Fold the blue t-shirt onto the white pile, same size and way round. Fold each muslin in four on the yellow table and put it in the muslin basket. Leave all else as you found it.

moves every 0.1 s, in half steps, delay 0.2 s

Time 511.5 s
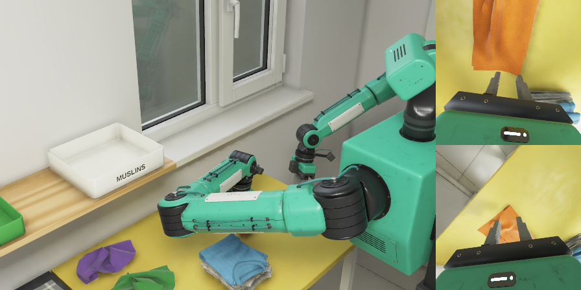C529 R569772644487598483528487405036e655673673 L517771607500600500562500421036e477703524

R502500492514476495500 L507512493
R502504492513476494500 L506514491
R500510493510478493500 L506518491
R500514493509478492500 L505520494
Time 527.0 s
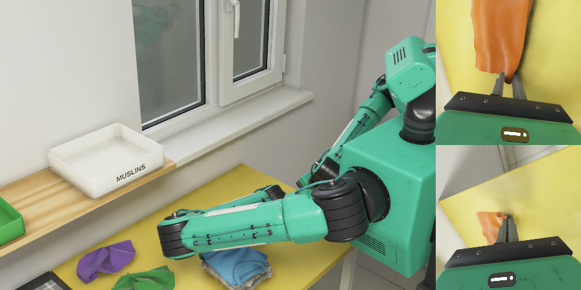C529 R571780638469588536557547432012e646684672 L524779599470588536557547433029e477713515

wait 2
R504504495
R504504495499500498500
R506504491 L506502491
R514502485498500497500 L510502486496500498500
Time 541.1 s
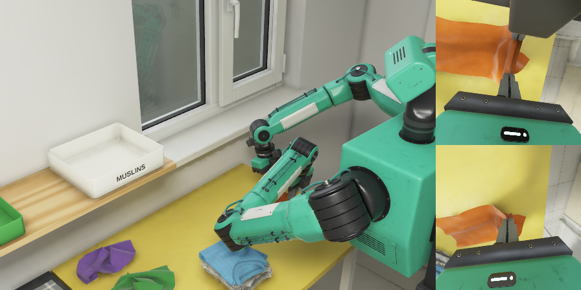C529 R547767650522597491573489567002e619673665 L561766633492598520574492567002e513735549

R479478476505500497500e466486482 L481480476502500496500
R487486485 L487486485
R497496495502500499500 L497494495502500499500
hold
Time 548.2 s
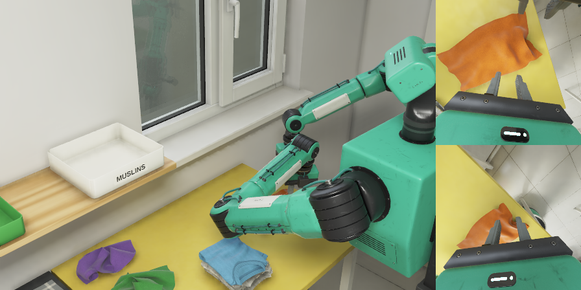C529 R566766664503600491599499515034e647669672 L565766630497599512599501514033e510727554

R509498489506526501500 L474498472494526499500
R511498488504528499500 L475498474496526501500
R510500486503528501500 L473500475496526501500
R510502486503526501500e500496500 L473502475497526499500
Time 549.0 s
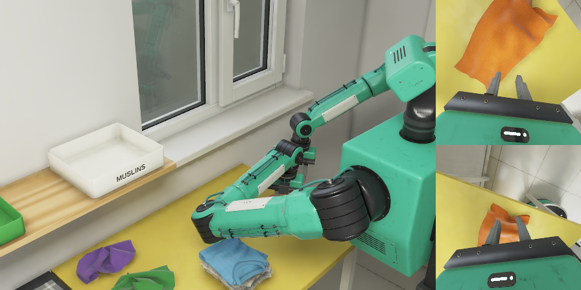C529 R571767659499600496597500474034e652667672 L553767619501600507596501473033e497724543

R514506481502524499500 L477506477497524499500
R515508480502522499500 L476506480496524501500
R514510481502522499500 L478508481497522502500
R514510481500522500500 L479508480498520501500
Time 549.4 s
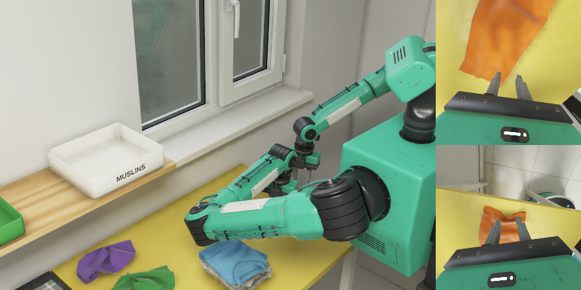C529 R574769655499600498590500457034e653667673 L548769615501600504590501456033e493722539

R514508481500520500500 L482508481498520501500
R515508483502518499500 L480508482498518501500
R512508482502518499500e506522501 L481508484498518501500
R510508483502518499500e508528502 L483508485498516501500
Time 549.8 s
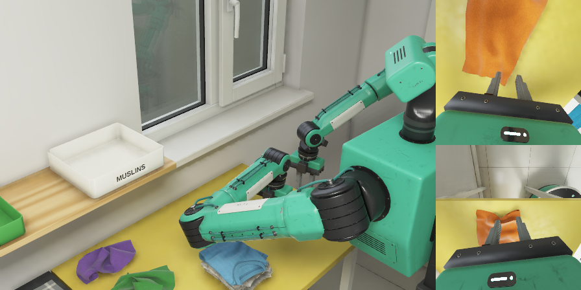C529 R577771652499600498582500443034e654668673 L543771611501600502582501442033e490721535

R511508485502516499500 L485506486498516501500
R513506487500514500500 L487506487498514501500
R511508488500512500500 L487506487498512501500
R508506487502512499500 L488506489500512500500
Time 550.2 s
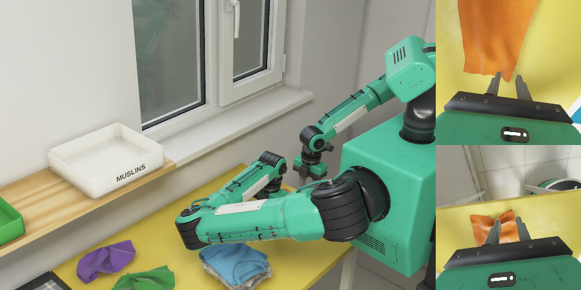C529 R579774649500600499574500433034e656672673 L540773609500600501574501432033e487720532

R506504488502510499500 L490504492500510500500
R506504491500508500500 L493502493498508501500
L495500493
R502498496
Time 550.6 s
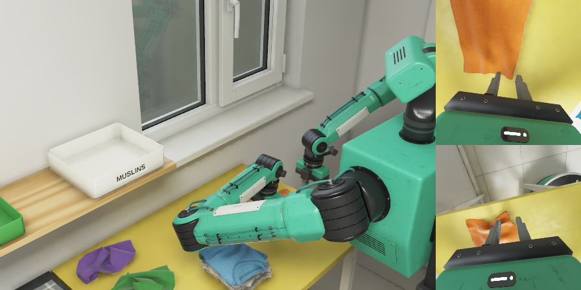C529 R581775647500600500568500427034e657673673 L537774607500600501568501427033e486719530

hold
hold
R499504498 L500504500
R497510499 L500510500
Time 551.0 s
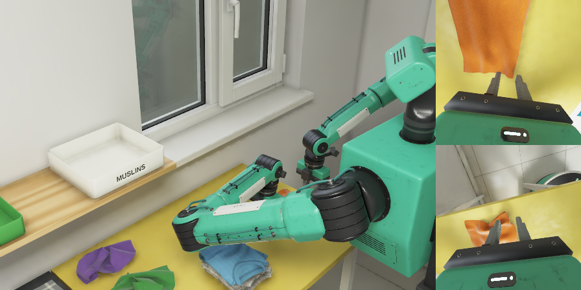C529 R581775646500600500567500426034e657674673 L537774606499600500567500426033e485719529

R497514499 L502516499
R497518499 L502518499
R497520499 L500520500
R496518501 L500518500
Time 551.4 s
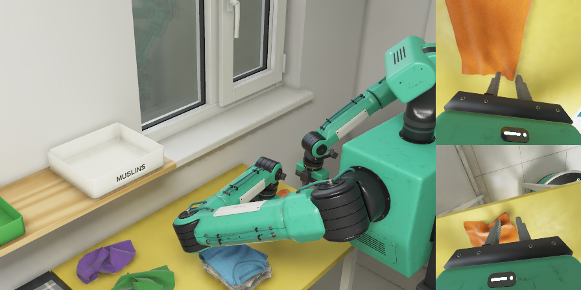C529 R580778647500600500567500426034e656675673 L537777607499600500567500426033e486720529

R496514501 L500514500
R496510498 L502510499
R499506498 L502506499
R501502497
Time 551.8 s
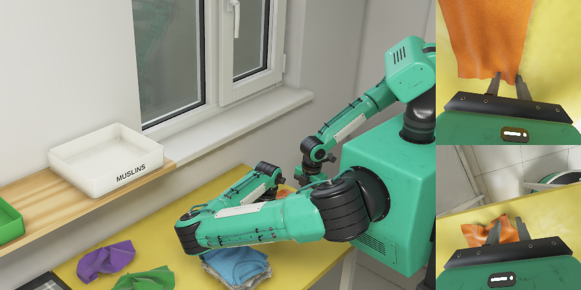C529 R580782647500600500567500426034e654678673 L537781607499600500567500426033e487722529

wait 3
L501504497
hold
hold
R501500497500500500497 L501504497499500498497
L501504497499500498496
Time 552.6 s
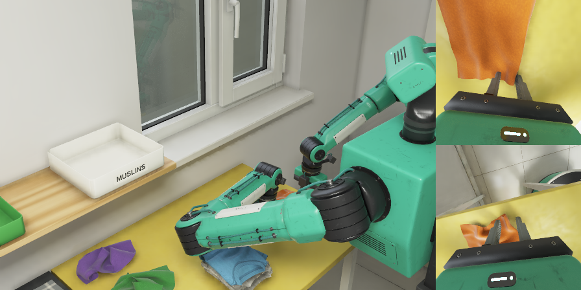C529 R579782647499600500567500426034e654678673 L537782607499600500567501426033e487722529

R502502499499500498497
L501504497500500500497
R503500498500500500497
L501504497499500498497
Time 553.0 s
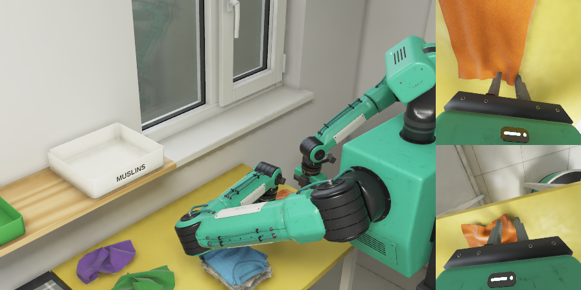C529 R579782647500600500567500426028e654678673 L537782607499600501567501426027e487722529

R501502497500500500497
L502504496499500498497
R501500497499500498497
L501504497500500500497
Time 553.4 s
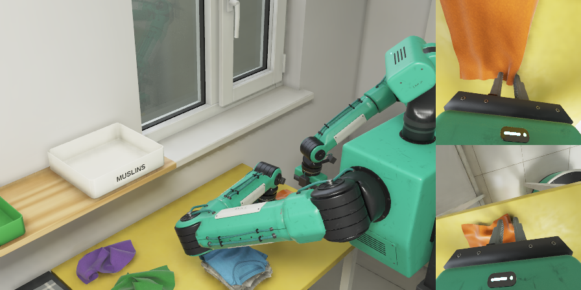C529 R579782647499600500567501426022e654678673 L537781607500600501567501426021e487722529

R502502499500500500497
L501504497500500500497
R502500496500500500497
L502504496497500499497
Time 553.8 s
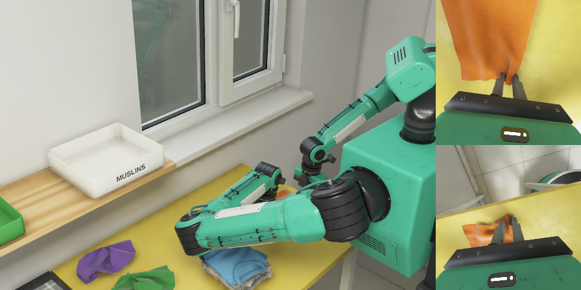C529 R579782647499600500567501426016e654678673 L537781607500600501567501426016e487722529

R502502499499500498497
Re490494500 L501504497500500500497
R501500497500500500497
hold
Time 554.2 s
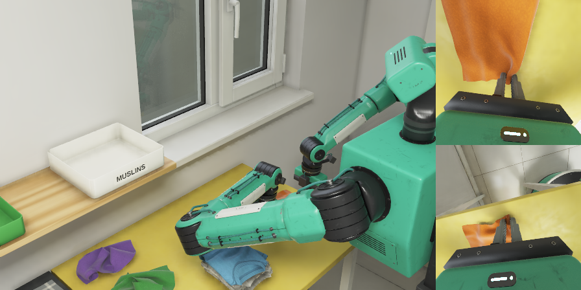C529 R579782647500600500567500426011e654678673 L537781607499600500567501426012e487722529

R501502497500500500497
hold
hold
hold
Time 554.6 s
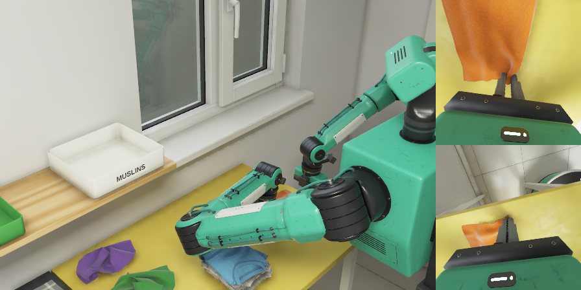C529 R579782647500600500567500426002e653677673 L537781607499600501567501426012e487722529

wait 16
L501504497499500498494
L501504497499500498494
L499506496500500500495
L499506496500500500495
L501504497500500500495
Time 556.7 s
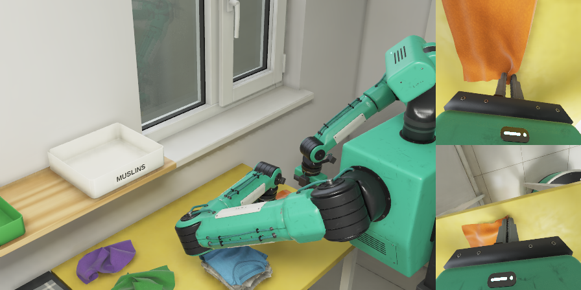C529 R579782647500600500567500426002e653677673 L537781608500600501567501426010e487722529

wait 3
R500492500 L498496497
R498484501 L496488498
R494476502 L496478501
R494468502 L494468502
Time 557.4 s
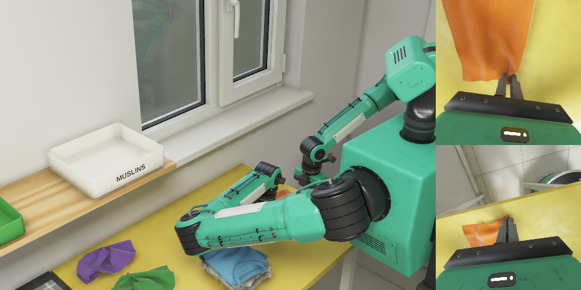C529 R579782647500600500567500426002e654677673 L536781607500600501567501426009e487722529

R492464503 L491464501
R491462504 L488462503
R487460506 L485460506e490474510
R486458507 L483458507
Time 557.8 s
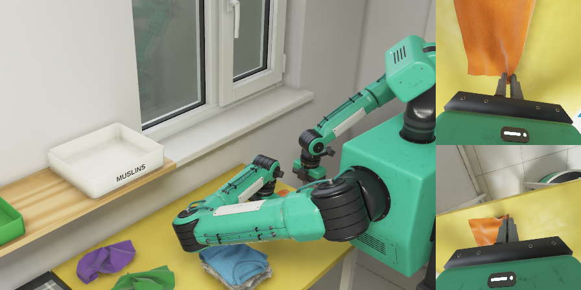C529 R578775648500600500567500426002e655674673 L535774608500600501567501426009e486719529

R483460507 L481458508
R481458511 L480458509
R478462510e483476497 L478462510
R476462511e481476496 L475462513498500501500
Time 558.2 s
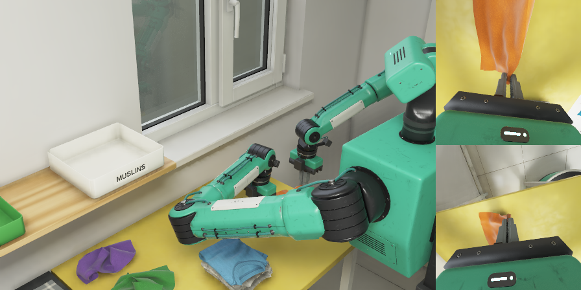C529 R574766650500600500567500426002e655670673 L531765610500600501567501426009e483714530

R473464514e482488498 L472464512
R471466515 L469466514500500500500
R470468516 L467466515
R468470517 L467470515
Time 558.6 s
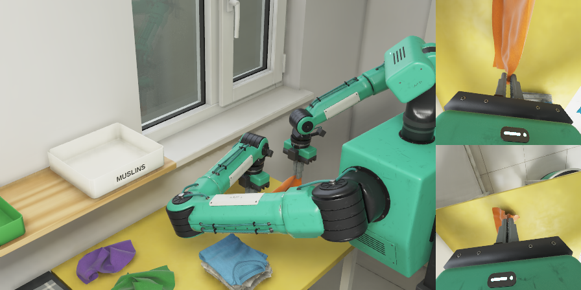C529 R568758654500600500567500426002e652665672 L525757613500600500567500426009e482709532

R466472518 L464472518
R468474517 L465474519
R468476517 L466478518
R470480516 L468480517
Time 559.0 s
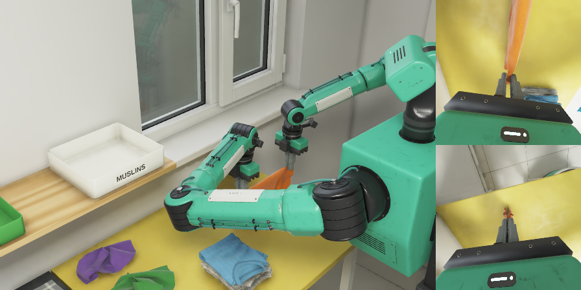C529 R561752658500600500567500426002e648664672 L517751618500600500567500426009e481704532

R471484515e469496494 L470484513
R475486513e471492493 L474486511
R478488510e475500495 L478488510
R483490507 L484490509
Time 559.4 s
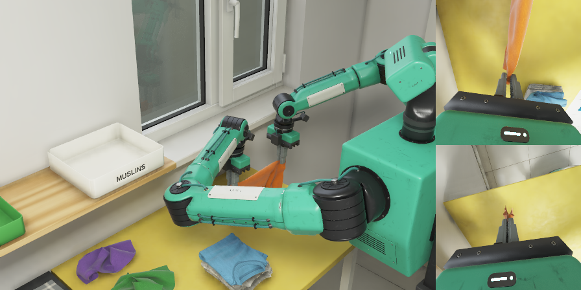C529 R555749662500600500567500426002e643662671 L510748622500600500567500426009e480701534

L491494504
R500498500
hold
hold
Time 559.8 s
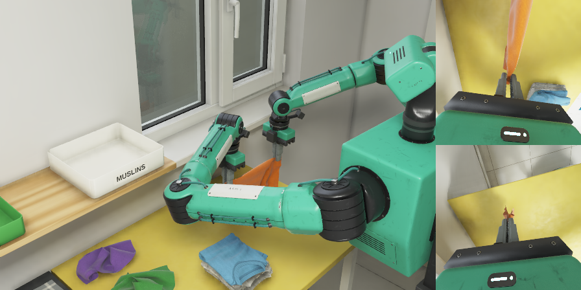C529 R552747663500600500567500426002e640662670 L507746623500600500567500426009e480700534

hold
hold
hold
hold
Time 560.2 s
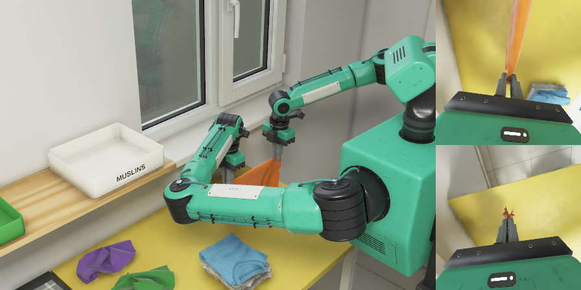C529 R552747663500600500567500426002e640662670 L507746623500600500567500426009e480700534

hold
hold
hold
hold
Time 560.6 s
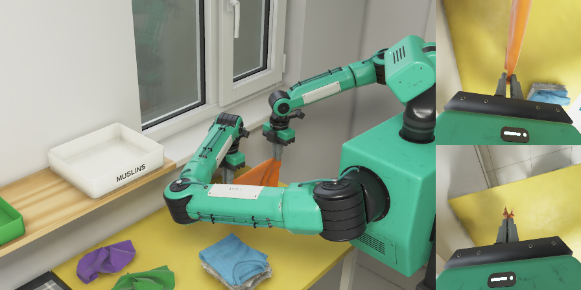C529 R552747663500600500567500426002e640662670 L507746623500600500567500426009e480700534

hold
hold
hold
hold
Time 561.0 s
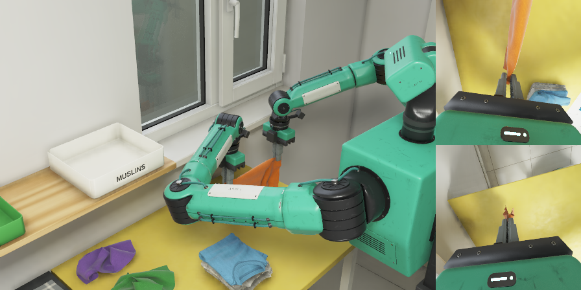C529 R552747663500600500567500426002e640662670 L507746623500600500567500426009e480700534

hold
R501502497503500501500 L501502497501500502500
R501506497504500502500 L501506497504500502500
R502508496503500505500 L502508496505500504500
R502508496506500505500 L504508495506500505500
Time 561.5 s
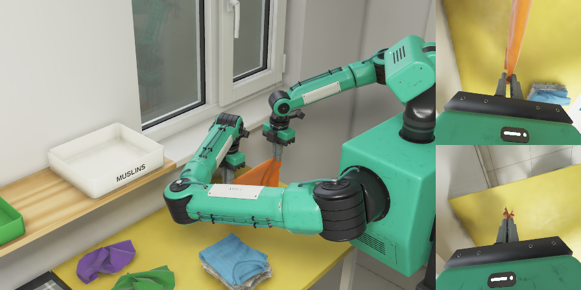C529 R552748663500600501567501426002e640662670 L507747623499600500567501426009e480700534

R504510495506500505500 L505510497506500505500
R504512495506500505500 L504514495506500505500
R505516494506500505500 L505516494506500505500
R505520494507500507500 L505518494507500507500
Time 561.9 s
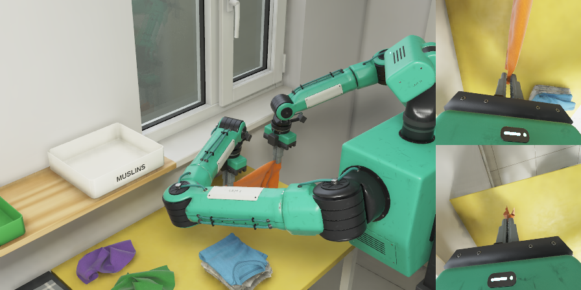C529 R552750663496600504567506426002e641663671 L507749623496600505567506426009e480702532

R507522493507500507500 L507520493507500507500
R509520492507500507500 L508522490507500507500
R509518489507500507500e500504500 L509520489506500505500
R511520488506500505500 L511520488506500505500
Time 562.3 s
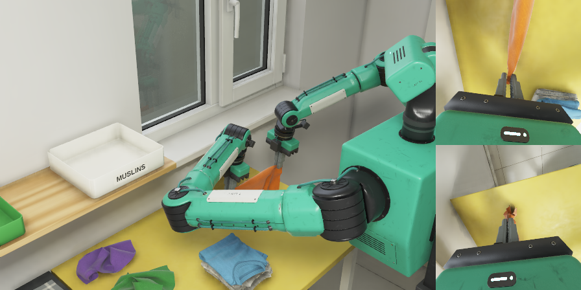C529 R553755662491599509567513426002e643664671 L509753622491599509567513427009e479704530

R511520485506500505500 L513522487509500506500
R511520485506500505500 L511520485509500506500
R516520484506500505500 L513520484506500505500
R515520483507500507500 L515520483506500505500
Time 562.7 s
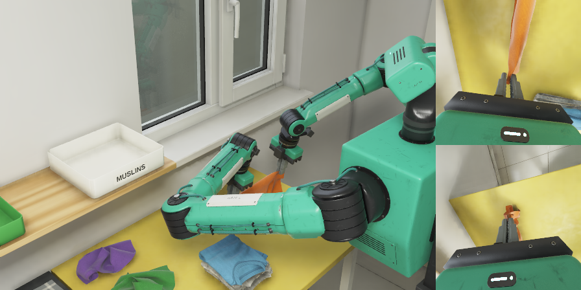C529 R555759660487598514566520427002e644665672 L511758620486598515566520428009e479707527

R516520481507500507500 L516520481506500505500
R518520480506500505500 L518518480506500505500
R518520480506500505500 L518518480506500505500e500510490
R516518481507500507500 L518518480506500505500e500510490
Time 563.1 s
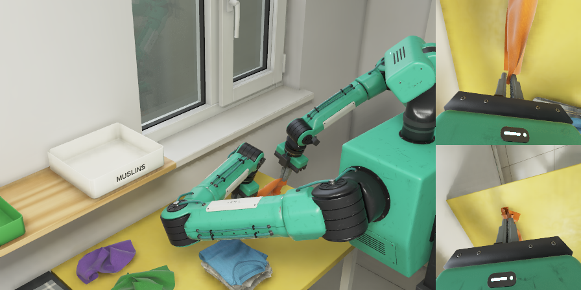C529 R558764656482596519565526429002e646668672 L513763616482596520565527429009e479710524

R516518481506500505500 L516518481506500505500e500510490
R516518481506500505500 L518520480506500505500
R516518481506500505500 L516518481506500505500
R516518481506500505500 L516516481506500505500
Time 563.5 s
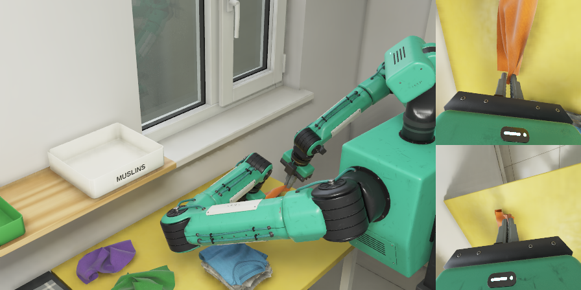C529 R562769652478595524563533430002e648671672 L517768612478595524564533430009e479713521

R516516481506500505500e497516499 L515516483506500505500
R515514483505500504500 L515516483505500504500
R515514483505500504500 L515516483505500504500
R516516484505500504500 L515514483505500504500
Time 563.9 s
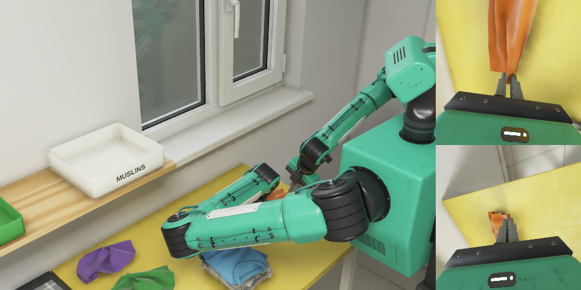C529 R565773649474592528562538432002e649675673 L521772609474592529562538432009e479716519

R514514485505500504500 L513512484503500505500
R511510485503500505500 L513510484502500503500
R511510488502500503500 L513510487504500502500
R511510488504500502500 L511510488504500502500
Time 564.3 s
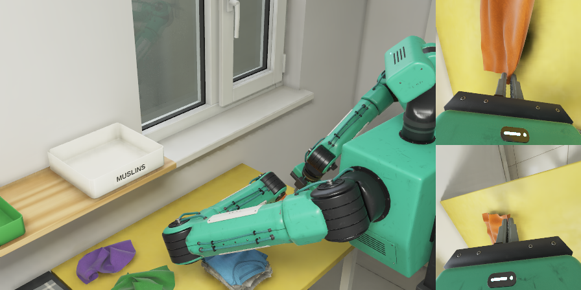C529 R568776645472591532561542433002e650679673 L523775605471590531561543433009e480719517

R511508488504500502500 L509510489502500503500
R509506489502500503500 L509508489502500503500
R509506492502500503500 L509504492
R507504493 L505502494501500502500
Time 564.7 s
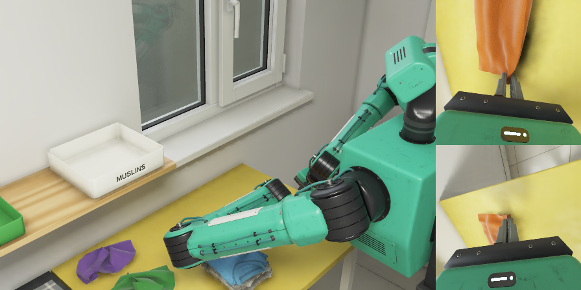C529 R570779643470589534560545434002e650682672 L526778603470589533560545434009e481721515

L504502495
L502500496503500501500
hold
hold
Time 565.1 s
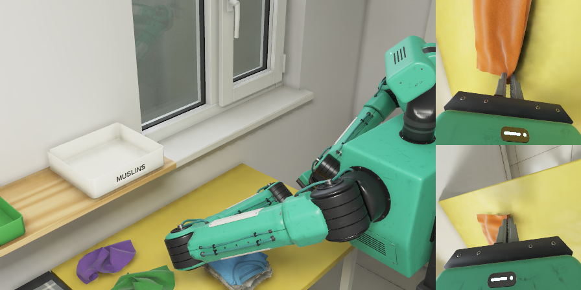C529 R572780642468588534559547434002e651684672 L527779601468588534559547434009e481722515

hold
R501498497500500500524 L502498499500500500521
hold
hold
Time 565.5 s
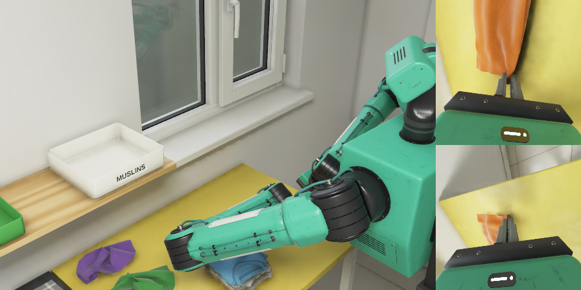C529 R571780642468588534559547434002e651684672 L527779601468588535559547435009e481722515

hold
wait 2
L501498497
R507492493 L504492492
R513484487 L511484488
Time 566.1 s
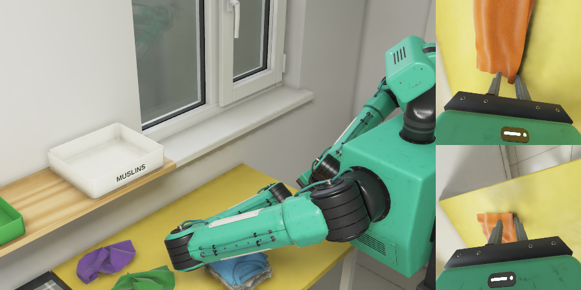C529 R571780642468588534559547434026e651684672 L527779601468588535559547435030e481722515

R511476485501498497500e499480503 L514476485499498498500
R513472487499494496500e498472501 L515472483498494494500
R512466489498488489500 L514464485498488489500
R512462492494484485500 L514458488497482488500
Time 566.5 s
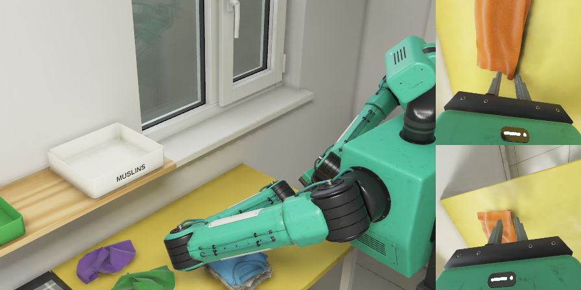C529 R573776639469589534561546435026e652682673 L529775599469589534561546435030e481722514

R509460496493482483500e513464501 L514460493497478485500e500498507
R507462500493480483500e520476501 L514464495499476484500e503498512
R505464504494476485500e516476499 L515470497501472487500
R503468508494474485500 L514474500502470489500
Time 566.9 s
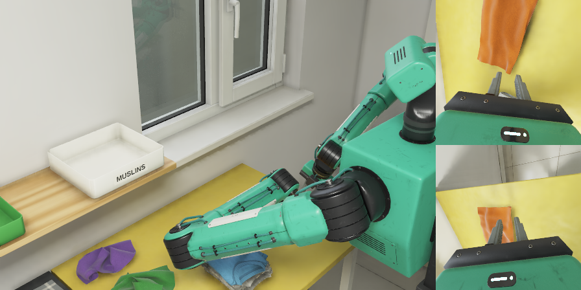C529 R576768638475593527573536442026e653673673 L532767597474592529574538444030e481721515

R499470513494472485500 L514476500502470489500
R496472515494472487500 L516478501503472491500
R495476518494474487500 L517482503503472491500
R495480521495476486500 L517484503503472491500
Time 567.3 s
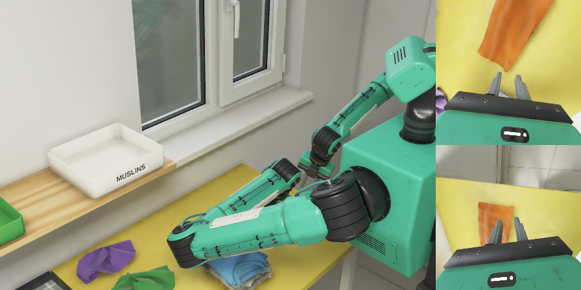C529 R576761641482597518587524457026e657666673 L535761597477594524587531463030e483723518

R491482523497476488500 L515486504503474491500
R490484524495478489500 L513490505503476491500e502494518
R490490524495480489500 L513492505502478492500e498482521
R491492523496482491500 L509494506503482493500e500488514
